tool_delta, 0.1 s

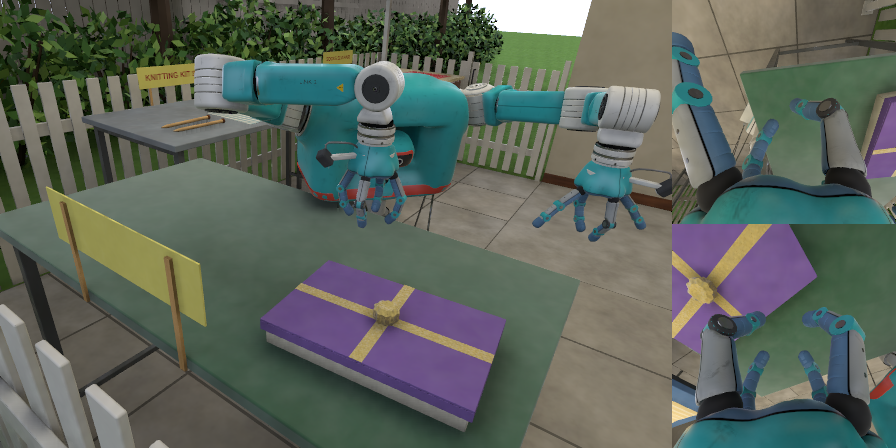R 72 316 689, 0 100 -1, 39 0 92, 56, tips 0 -35 123, 35 0 123, 0 35 123, -35 0 123. L 467 335 696, 0 100 -1, 6 -1 -100, 23, tips 0 18 123, 96 0 109, 0 -18 123, -96 0 108. Base. Camera 1284, 2 44 90, 100 -5 0

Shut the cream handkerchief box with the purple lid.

done
